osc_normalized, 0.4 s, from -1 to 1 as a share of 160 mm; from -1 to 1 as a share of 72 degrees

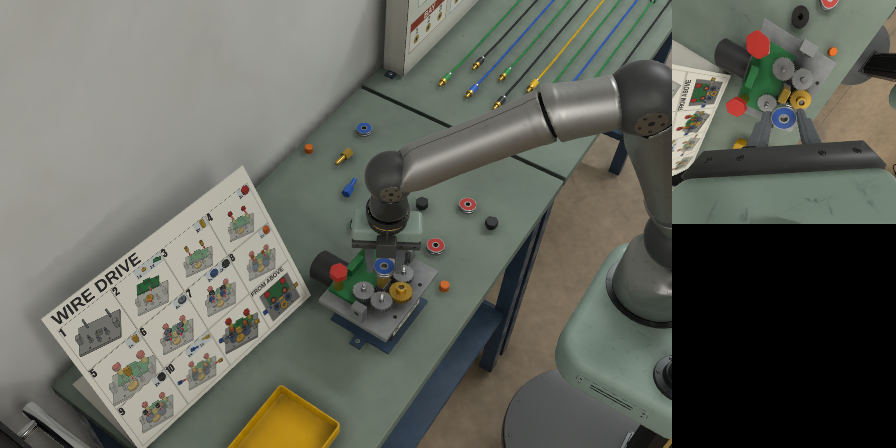R 433 314 178, 0 0 -100, -85 -53 0, 36. Base. Camera 43 991 1249, 37 -51 -78, -82 -58 -1

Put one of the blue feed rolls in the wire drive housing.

[-0.059, 0.118, -0.191, -0.003, -0.001, -0.028, 0.98, 0.000, 0.000, 0.000]
